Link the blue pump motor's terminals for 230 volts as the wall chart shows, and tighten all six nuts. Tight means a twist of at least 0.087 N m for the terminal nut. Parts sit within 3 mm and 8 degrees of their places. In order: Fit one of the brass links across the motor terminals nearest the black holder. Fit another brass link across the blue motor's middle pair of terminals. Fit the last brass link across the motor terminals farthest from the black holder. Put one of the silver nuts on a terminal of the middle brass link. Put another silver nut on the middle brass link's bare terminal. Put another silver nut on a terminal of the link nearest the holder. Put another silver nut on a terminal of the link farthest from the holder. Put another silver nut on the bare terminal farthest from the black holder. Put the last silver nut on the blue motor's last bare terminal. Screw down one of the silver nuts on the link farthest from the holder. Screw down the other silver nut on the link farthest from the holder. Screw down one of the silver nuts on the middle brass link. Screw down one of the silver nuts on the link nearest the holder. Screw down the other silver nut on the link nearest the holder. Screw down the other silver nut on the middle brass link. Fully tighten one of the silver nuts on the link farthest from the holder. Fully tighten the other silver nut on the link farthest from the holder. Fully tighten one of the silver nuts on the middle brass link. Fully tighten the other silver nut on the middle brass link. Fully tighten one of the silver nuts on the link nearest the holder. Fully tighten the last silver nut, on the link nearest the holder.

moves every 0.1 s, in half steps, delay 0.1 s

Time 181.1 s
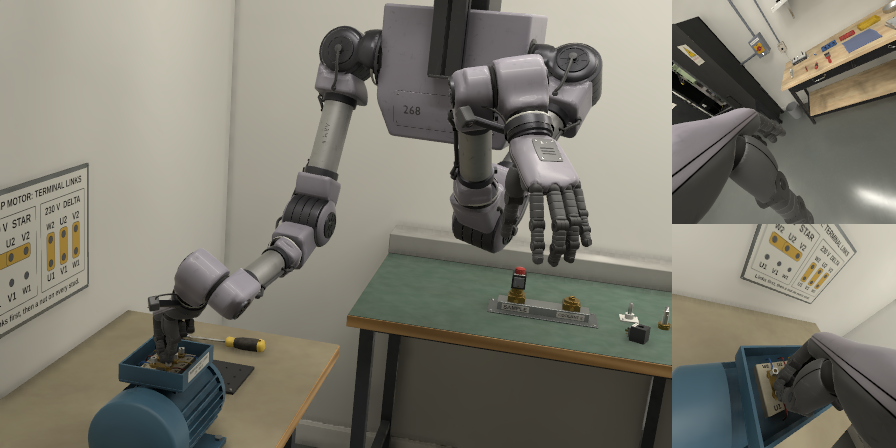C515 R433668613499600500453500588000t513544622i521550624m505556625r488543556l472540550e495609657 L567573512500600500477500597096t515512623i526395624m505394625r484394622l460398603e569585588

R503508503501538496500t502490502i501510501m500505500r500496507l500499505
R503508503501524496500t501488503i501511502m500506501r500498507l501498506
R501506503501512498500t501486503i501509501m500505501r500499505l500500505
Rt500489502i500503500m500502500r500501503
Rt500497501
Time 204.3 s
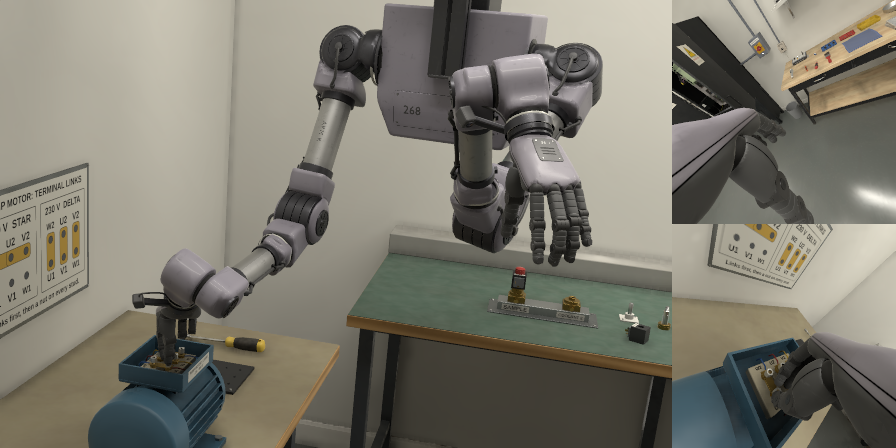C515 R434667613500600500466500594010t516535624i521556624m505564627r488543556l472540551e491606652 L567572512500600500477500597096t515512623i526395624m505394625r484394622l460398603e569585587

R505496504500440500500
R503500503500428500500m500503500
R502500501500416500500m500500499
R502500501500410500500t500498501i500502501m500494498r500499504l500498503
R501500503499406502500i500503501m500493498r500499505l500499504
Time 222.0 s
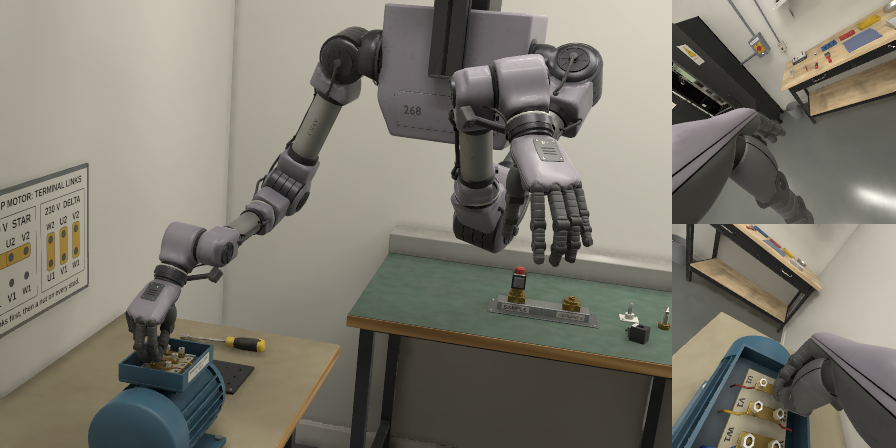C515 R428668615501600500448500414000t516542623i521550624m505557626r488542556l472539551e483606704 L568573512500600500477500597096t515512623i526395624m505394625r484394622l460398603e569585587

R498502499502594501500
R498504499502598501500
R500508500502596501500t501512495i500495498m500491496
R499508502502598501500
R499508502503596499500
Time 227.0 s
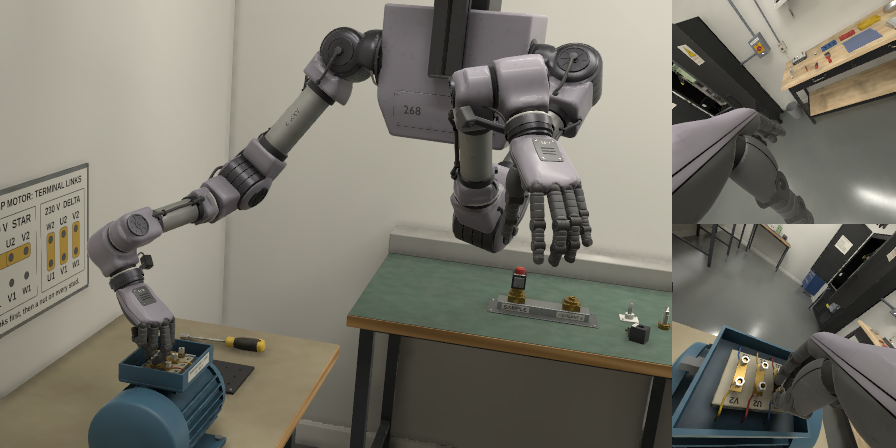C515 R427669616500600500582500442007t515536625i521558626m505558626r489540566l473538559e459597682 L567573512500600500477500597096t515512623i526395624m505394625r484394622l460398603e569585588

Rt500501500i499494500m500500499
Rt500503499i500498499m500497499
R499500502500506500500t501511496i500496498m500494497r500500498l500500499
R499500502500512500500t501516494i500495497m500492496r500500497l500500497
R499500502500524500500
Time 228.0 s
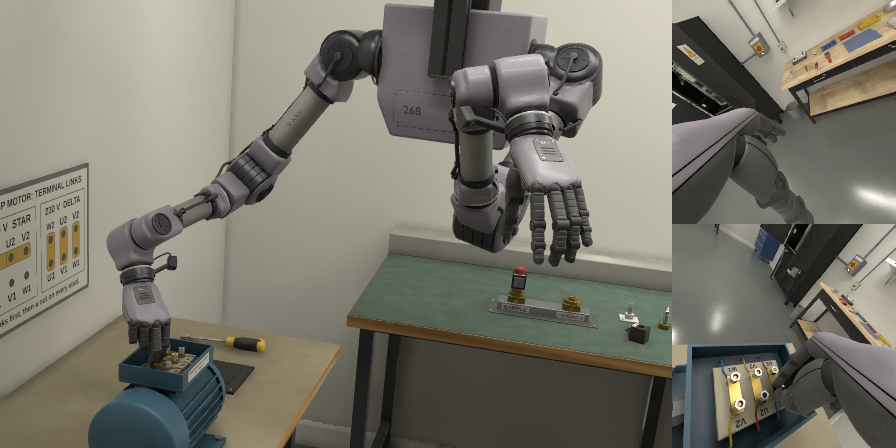C515 R427669616500600501543501410001t514539624i521554625m505557625r489540561l473538555e461597695 L568573512500600500477500597096t515512623i526395624m505394625r484394622l460398603e569585587

R502500501497592501500i499491497r500501497l500501498
R503500499497592501500l500501498
R503500499499592502500t503517493i499490496r500501498l500501498
R503500499499592502500
R503500499500594500500
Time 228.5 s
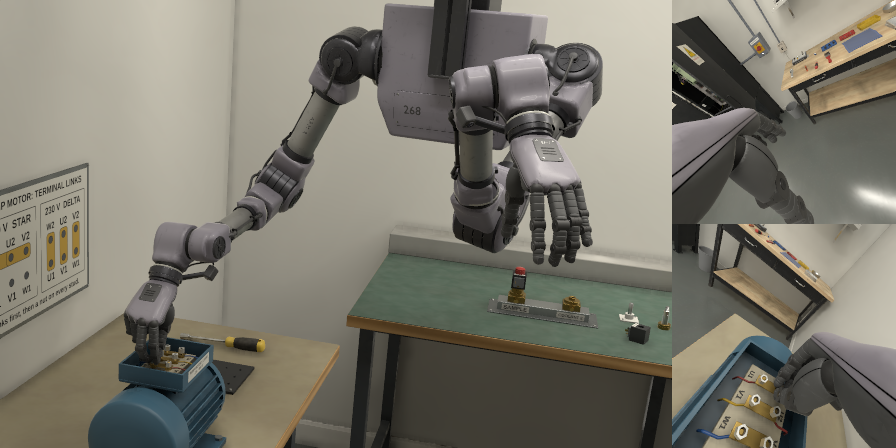C515 R428669616500600500461500408000t515540624i521554625m505556625r488541557l472539552e477603706 L568573512500600500477500597096t515512623i526395624m505394625r484394622l460398603e569585587

R501500498502594501500r500502499l500501499
R501500498501592503500
R501500498501592503500
R498500499502590501500
R498500499502592501500
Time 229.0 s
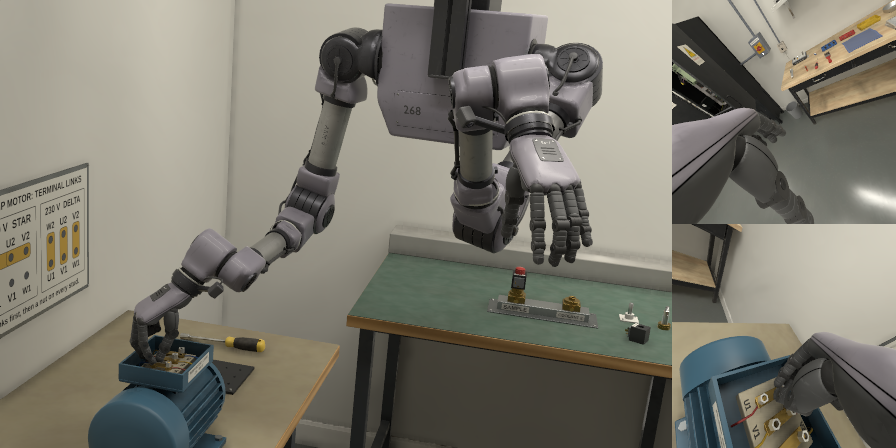C515 R428669615501600499405500469000t515540624i521555625m505556625r488543556l472540551e495611693 L568573512500600500477500597096t515512623i526395624m505394625r484394622l460398603e569585588

R498498499502592501500
R498498499502592501500
R498500499502592501500
R497498501502592501500
R497498501500590500500t502519492
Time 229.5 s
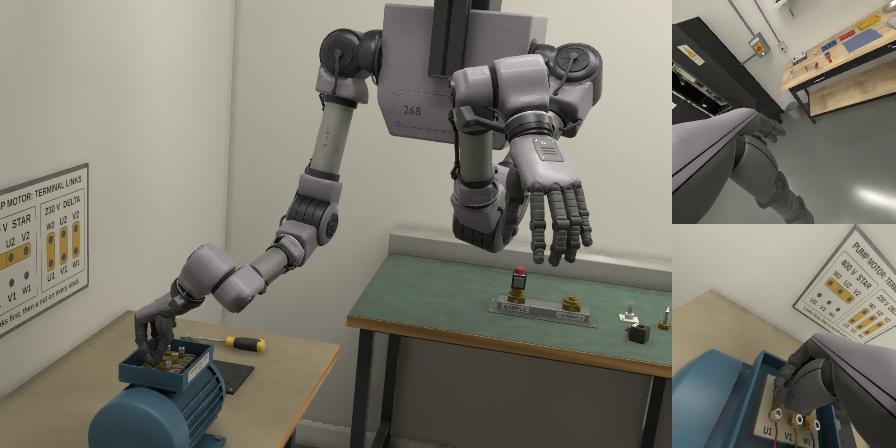C515 R427669614500600500414500552000t515540624i521554625m505555625r488543556l472540551e497612671 L568573512500600500477500597096t515512623i526395624m505394625r484394622l460398603e569585588

R497498503500584500500
R499498504502574501500t501510496i500495498m500495498
R499498504503560499500t500501500i500499500m500499500
R500498506501546498500t501500500i500501500m500501500
R501500504500532500500t500500499i500501500
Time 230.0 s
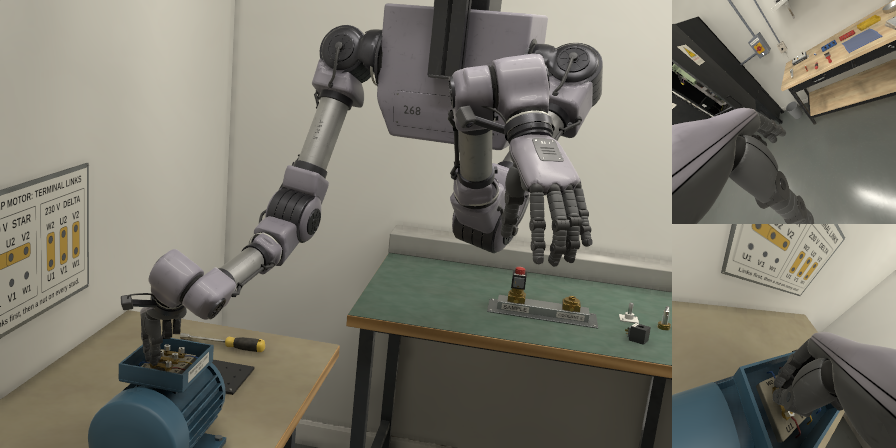C515 R426669615500600500466500594003t515538624i521555625m505556626r488543556l472540551e487606653 L567572512500600500477500597096t515512623i526395624m505394625r484394622l460398603e569585588

R501500503500518500500t500501499i500501499m500502499
Rt500501499i500502500
R501502503t500498500i500504500m500505500
R501502503500500500500i500505500m500506501
Ri500503500m500507501
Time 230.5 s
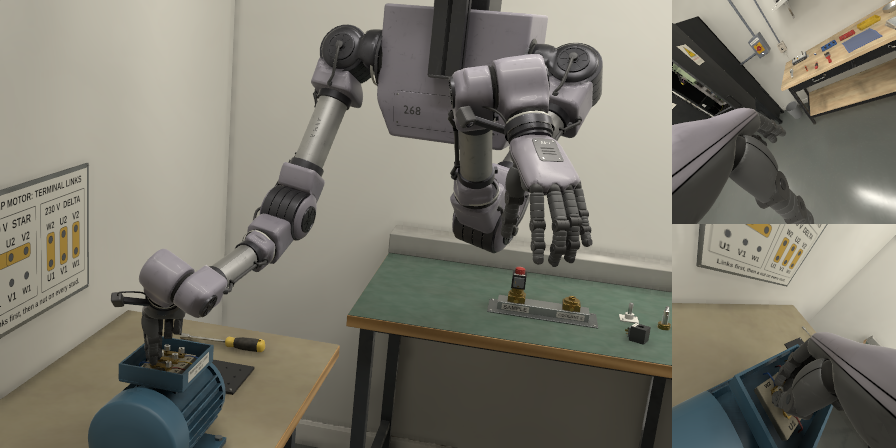C515 R426668615500600500477500597008t515535624i521558625m505557624r488543556l472540551e485604650 L567573512500600500477500597096t515512623i526395624m505394625r484394622l460398603e569585588

Ri500501500m500507502
R501500503500498500500m500507502
R501496503500492500500m500507503
R504492501500482500500
R503490499500472500500
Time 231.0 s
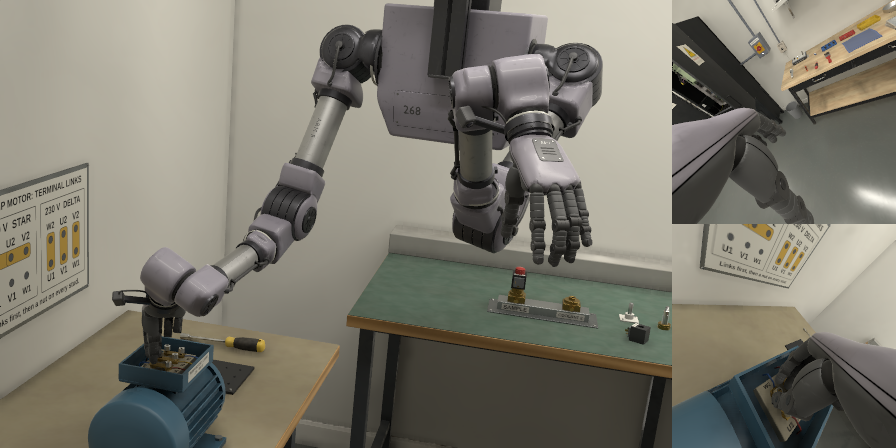C515 R426668615500600500474500596012t515534624i522560625m505562625r488543556l472540551e485604651 L567573512500600500477500597096t515512623i526395624m505394625r484394622l460398603e569585587

R503492499500458500500
R500494500500442500500
R504498501498428499500m500498499r500498504l500499503
R504500501498414499500t500499500i500501500m500496499r500499505l501498505
R502500501500402500500r500499505l501498506
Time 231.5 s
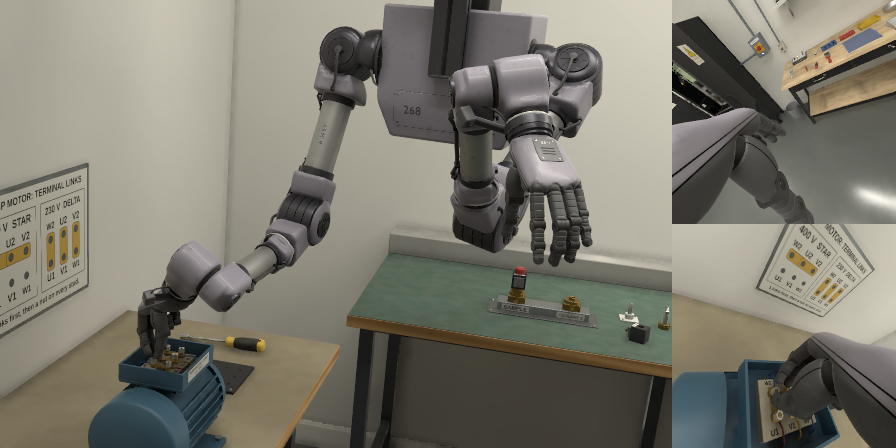C515 R427666615501600500429501571013t515534624i522560625m505564626r488542558l472540552e492609661 L567573512500600500477500597096t515512623i526395624m505394625r484394622l460398603e569585587

R502500501499400502500r500499506l500498505
R499500502497402501500t500499500l500499504
R501500504498400499500r500499504
R499500504498400499500
R499500502497400501500
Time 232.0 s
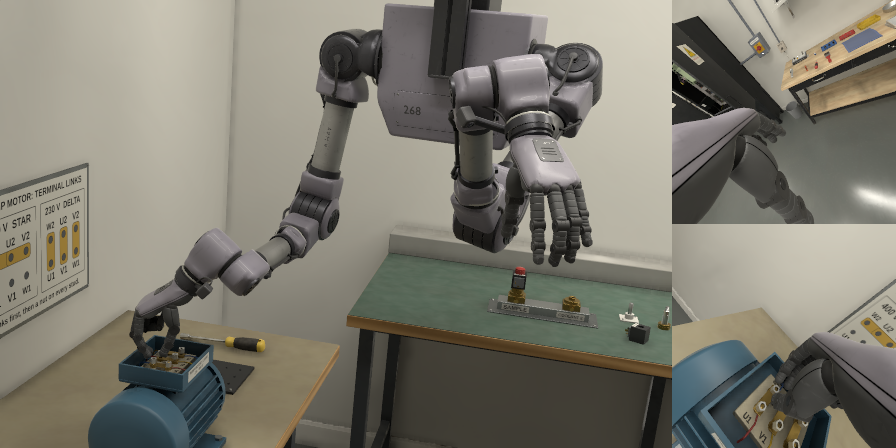C515 R428666616501600501401501486013t515533624i522561625m505561625r489540565l473537559e497613685 L568573512500600500477500597096t515512623i526395624m505394625r484394622l460398603e569585587

R497500501498400499500
R497498501498402499500
R496498501498400499500
R497500501499400497500
R497498501499400497500
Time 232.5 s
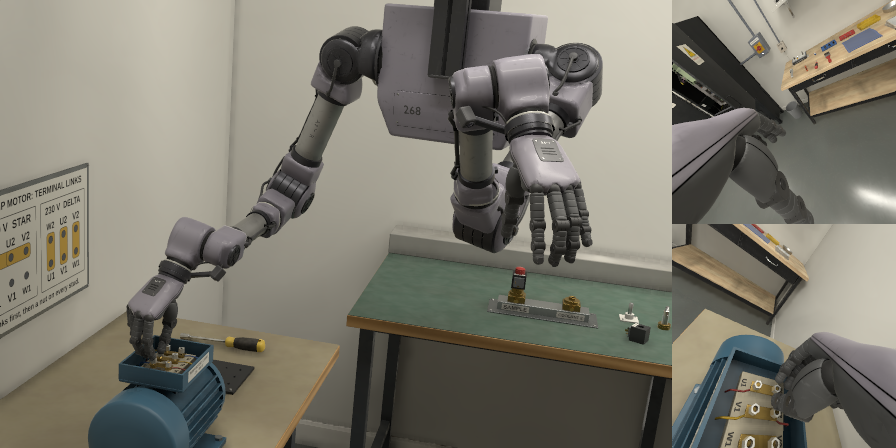C515 R427666616499600501452501412013t515533624i522561625m505561625r489540566l473537559e483606705 L568573512500600500477500597096t515512623i526395624m505394625r484394622l460398603e569585587

R496498499499400497500
R496498499499402496500
R496498499499398496500
R494496498499400497500
R498496495499400497500
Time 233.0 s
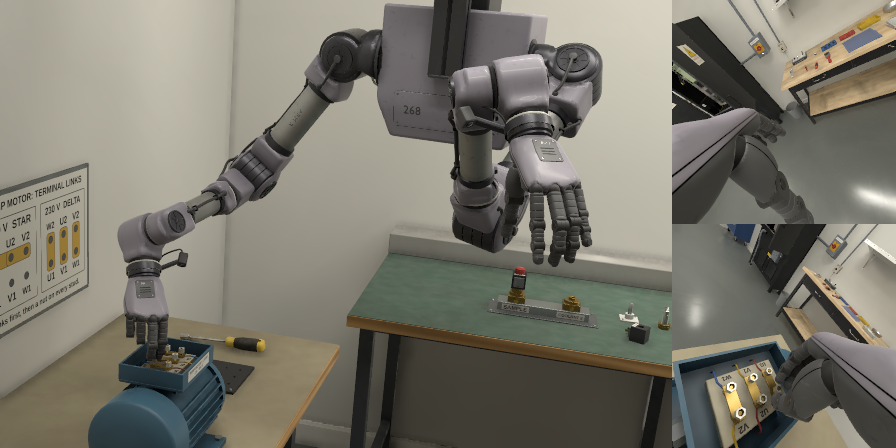C515 R427667617498600501543501410013t515533624i522561625m505561625r489540566l473537559e463597701 L567573512500600500477500597096t515512623i526395624m505394625r484394622l460398603e569585587

R499498496501406496500
R501498496501418496500
R503500499501432496500
R502504501503448499500
R501506498503462499500
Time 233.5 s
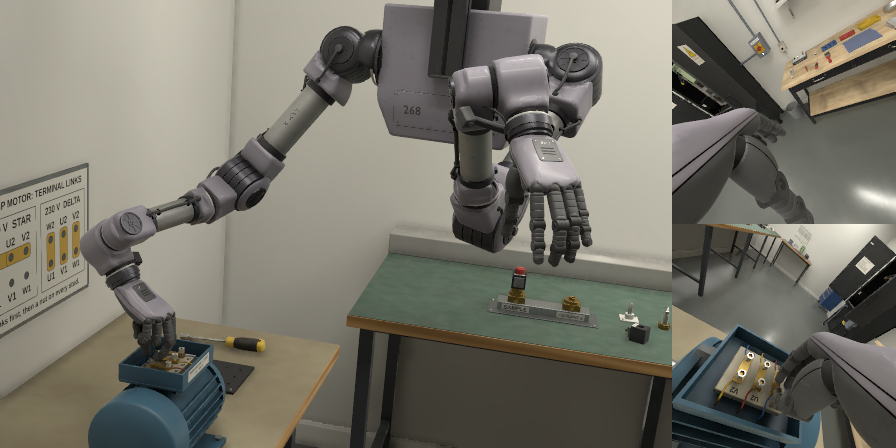C515 R427667616500600499593500464013t515533624i522561625m505561625r489540566l473537559e458596676 L567573512500600500477500597096t515512623i526395624m505394625r484394622l460398603e569585588

R501508498503474499500
R500508500502484501500t500502500i500498500m500497500
R502506501500492500500t500504500i500496500m500495500
R502504501m500495500
Rt500504500i500496500m500495500
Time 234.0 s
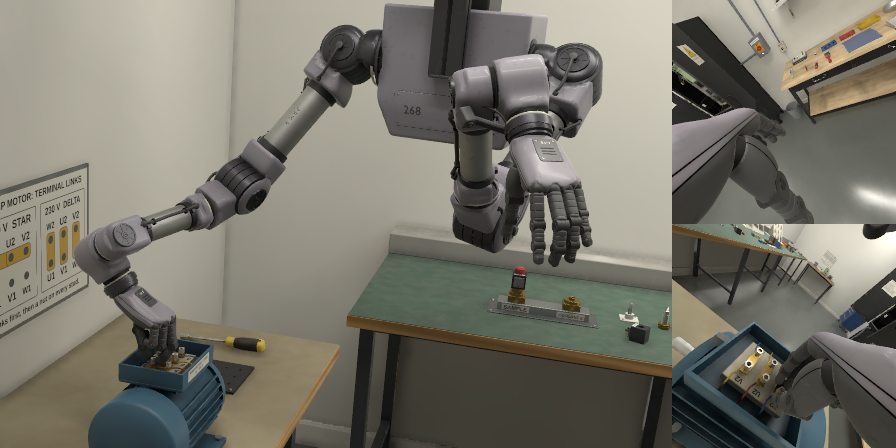C515 R427669616500600500598500482008t515535624i521559625m505558626r489540566l473537559e459596667 L568573512500600500477500597096t515512623i526395624m505394625r484394622l460398603e569585588

R498500499500502500500t500499500i500496500m500500499
Ri500496500
R499500502500506500500i500495500m500501499
R499500502500512500500t501504499i500499499m500497499
R499500502500524500500t501510497i500496498m500494498r500500498l500500498
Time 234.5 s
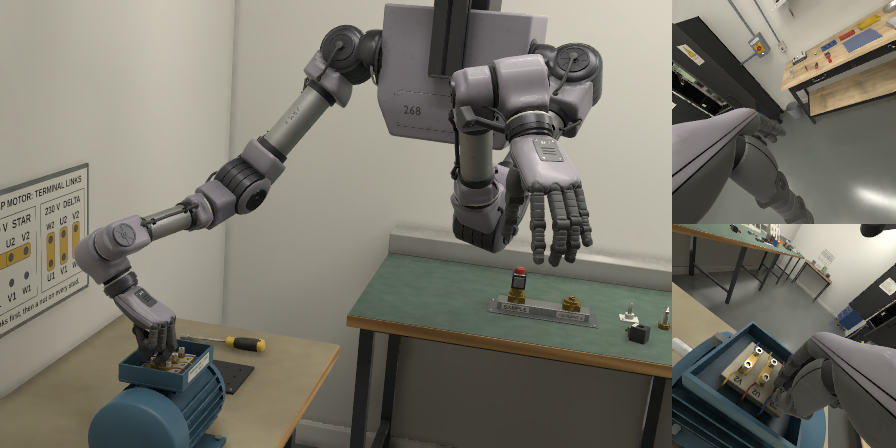C515 R427669616500600500598500478006t515535624i521554626m505558625r489540566l473537559e459596667 L568573512500600500477500597096t515512623i526395624m505394625r484394622l460398603e569585587

R499500502500540500500t501513496i500496497m500493497r500500497
R499500502500556500500t501513496i500494498m500493497l500500497
R501500503500572500500t502514496i499494498m500492497r500500497
R501500503500584500500t502514495i499492497m500491496r500500497l500500498
R504500501500592500500t502516494i499491496m500490495l500500498
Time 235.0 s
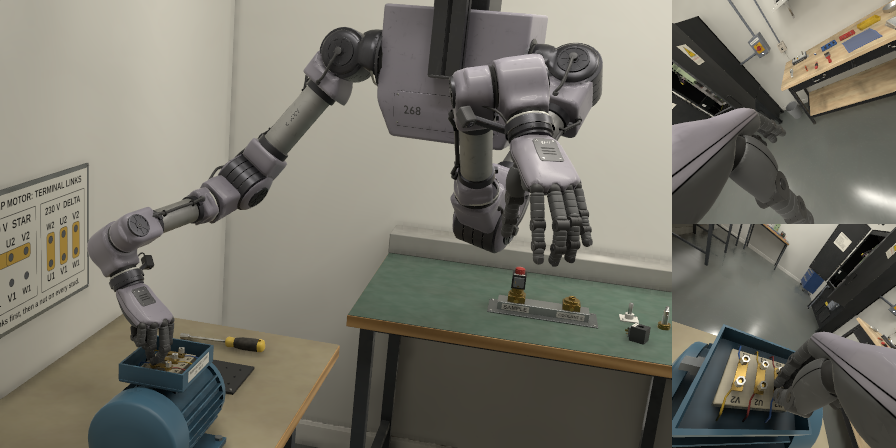C515 R427669616500600500575501434001t515539624i521554625m505557625r489540562l473537556e459597682 L568573512500600500477500597096t515512623i526395624m505394625r484394622l460398603e569585587

R504502501498592499500t502515494m500489495r500500497l500500498
R502502501498594499500t502516494m500488495l500501498
R502502501500594500500r500501497l500501498
R503500499499594502500
R503500499499592502500
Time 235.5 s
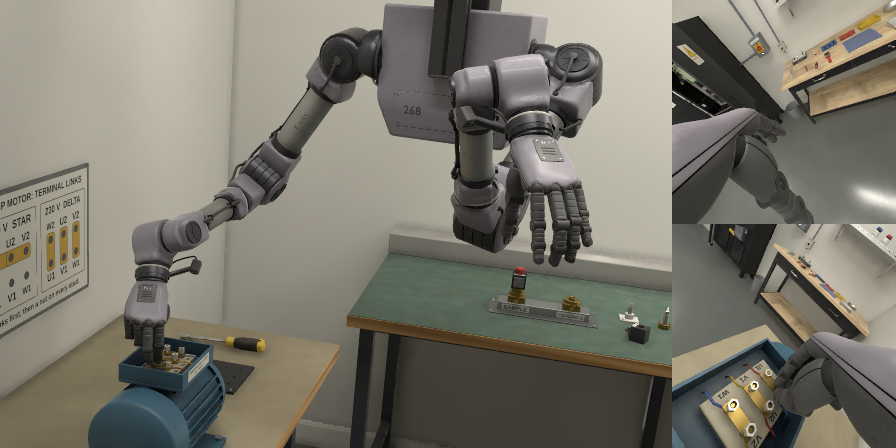C515 R428669616501600501499501400000t515540623i521553625m505557626r488541558l473538553e468599704 L568573512500600500477500597096t515512623i526395624m505394625r484394622l460398603e569585587

R501502498499592502500m500488494r500501499l500501499
R501502498499594502500
R501500498499596502500
R501500498502594501500m500488493r500501499l500501499
R499500497502594501500
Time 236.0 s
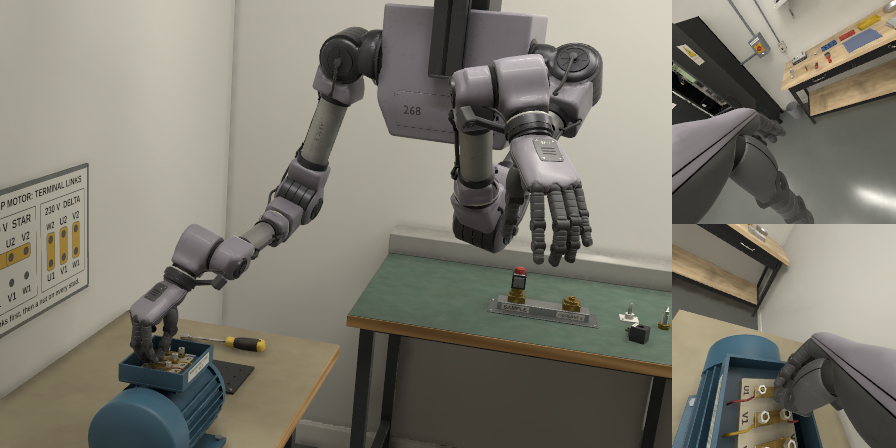C515 R428669615501600500423500436000t515540623i521553625m505557626r488542556l472539552e488609701 L568573512500600500477500597096t515512623i526395624m505394625r484394622l460398603e569585587

R498500499501594503500
R498500499501594503500
R498500499502594501500
R498500499502594501500
R497500501500592500500
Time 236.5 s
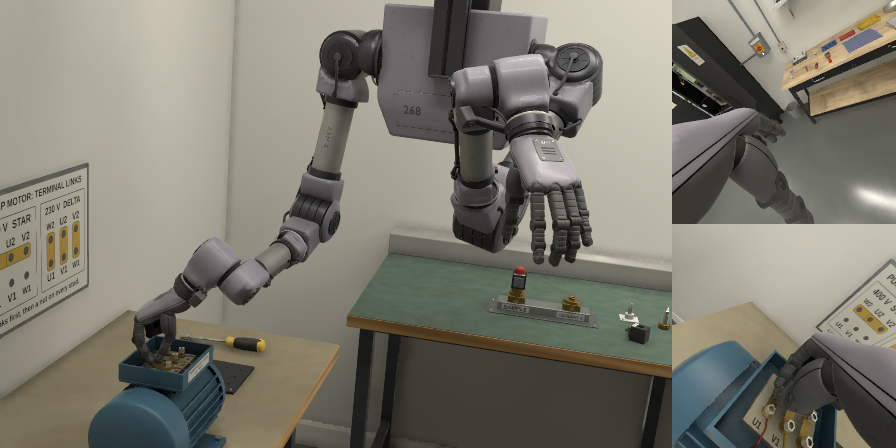C515 R427669615500600500402500519000t515540624i521554625m505556625r488543556l472540551e498613680 L568573512500600500477500597096t515512623i526395624m505394625r484394622l460398603e569585588

R497500501500590500500
R497500501502590501500
R497500501502586501500
R499500504500574500500t501509497i500495499m500493497
R499500504500562500500t500501500i500499500m500499500
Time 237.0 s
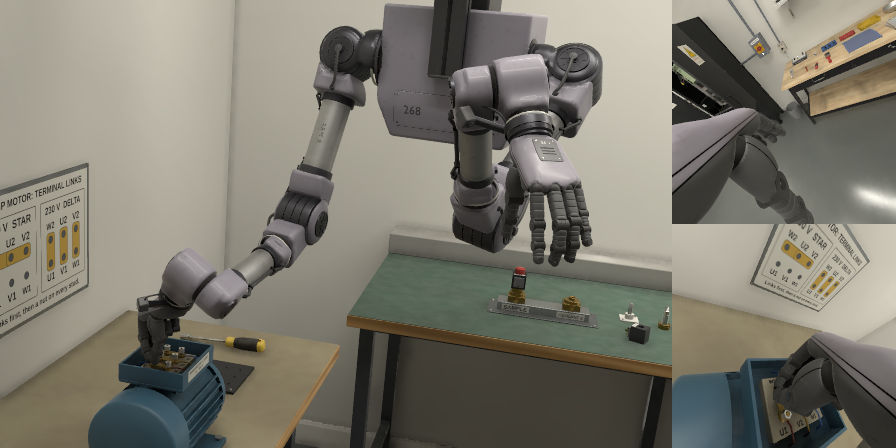C515 R427669614500600500447500585000t515540624i521553624m505556625r488543556l472540551e491608658 L567573512500600500477500597096t515512623i526395624m505394625r484394622l460398603e569585588

R501500504500548500500t500499500i500501500m500501500
R501500504500530500500
R503502503501518498500t500500499i500501499m500501499
Ri500502500m500502500
R502502501t500499499i500504500m500505500
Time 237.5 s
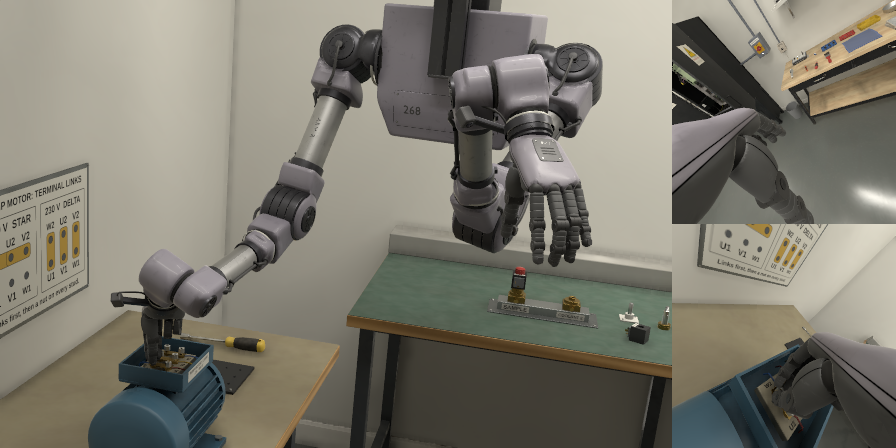C515 R426669615500600500478500598005t515536624i521555625m505556625r488543556l472540551e485604650 L567573512500600500477500597096t515512623i526395624m505394625r484394622l460398603e569585588

Rm500506501
Rt500498500i500503500m500506501
Rt500499500i500501500m500506502
Rm500506502
Ri500499500m500506502
Rm500507502
Rm500507503
R501502503500498500500
R503496503500492500500
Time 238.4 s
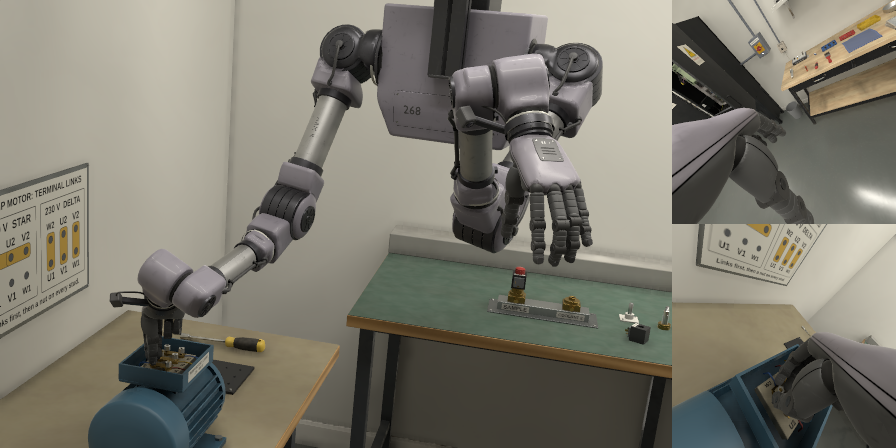C515 R426668615500600500478500598009t515535623i521558625m505560624r488543556l472540551e484603650 L567572512500600500477500597096t515512623i526395624m505394625r484394622l460398603e569585587

R503492503500482500500
R503492503500472500500
R502492501499458502500
R500494500499442502500
R502498501498428499500i500501500m500499499r500499502l500499502
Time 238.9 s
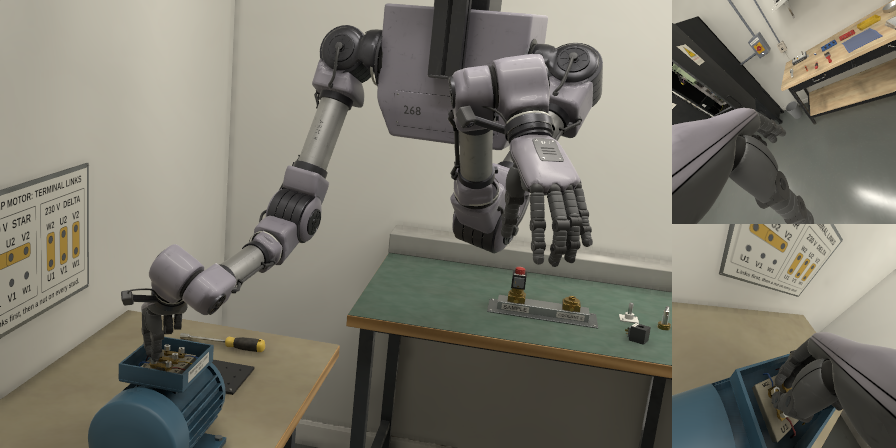C515 R427666615500600500458500591012t515535623i521558625m505565627r488543556l472540551e488606655 L567573512500600500477500597096t515512623i526395624m505394625r484394622l460398603e569585587

R504500499498412499500t500499501m500496499r500499505l500499504
R504500501500404500500i500502501m500496499r500499505l501498505
R501500503499398502500t500499501r500499505l500498505
R499500502497396501500r500499505l500499504
R499500502498396499500i500501500r500499505l500500503
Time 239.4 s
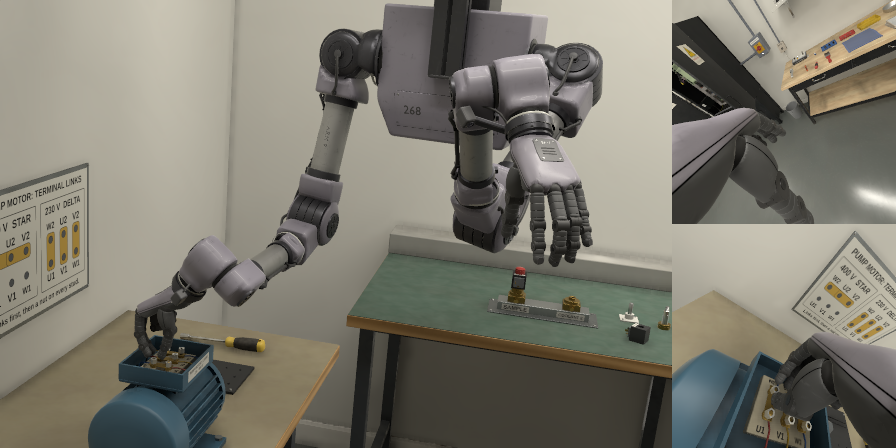C515 R428666615500600501405500533012t515534624i522560625m505562626r488541561l473538556e497612675 L568573512500600500477500597096t515512623i526395624m505394625r484394622l460398603e569585587

R499500502498398499500
R499498502497398501500
R499498504498400499500
R497500501498400499500
R496498501498398499500
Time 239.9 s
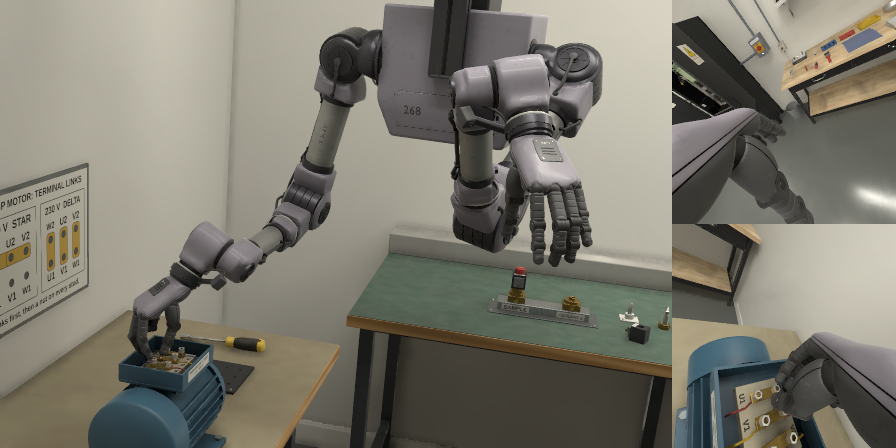C515 R428666616500600501419501441013t515533625i522561625m505561626r489541566l473538559e491610699 L568573512500600500477500597096t515512623i526395624m505394625r484394622l460398603e569585587

R497498501499398497500
R496498501499398497500
R496498499499400497500
R496498499499398497500
R496498499499398496500
